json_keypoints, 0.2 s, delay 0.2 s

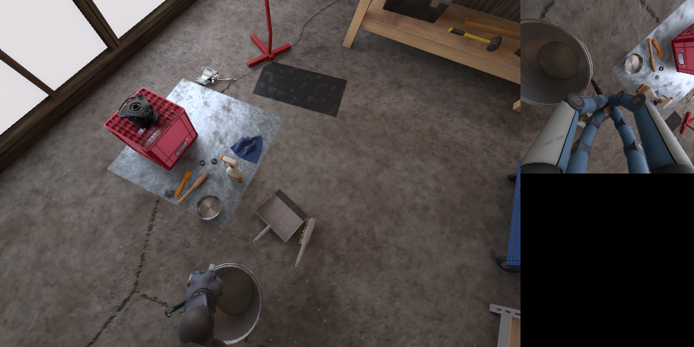R 116 150 482, 19 25 -95, 98 2 20, 9, tips 0 -12 146, 13 0 146, 0 13 146, -12 0 146. Base. Camera 252 21 1213, 34 14 -93, 38 -93 0
{"arm": {"points": [93.6, 120.3, 596.5, 101.7, 150.0, 479.6, 130.3, 150.5, 485.3], "thumb": [0.0, -11.9, 145.6], "index": [13.1, 0.0, 146.0], "middle": [-0.1, 13.3, 146.2], "ring": [-12.1, 0.1, 145.9]}, "base": [0.0, 0.0, 0.000]}

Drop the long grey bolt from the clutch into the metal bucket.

{"arm": {"points": [94.0, 121.1, 596.9, 106.7, 150.9, 480.9, 126.3, 151.3, 484.9], "thumb": [0.0, -2.0, 140.4], "index": [-5.0, 5.7, 135.9], "middle": [4.5, -5.7, 135.2], "ring": [3.9, -0.8, 136.8]}, "base": [-46.0, -61.9, -0.001]}
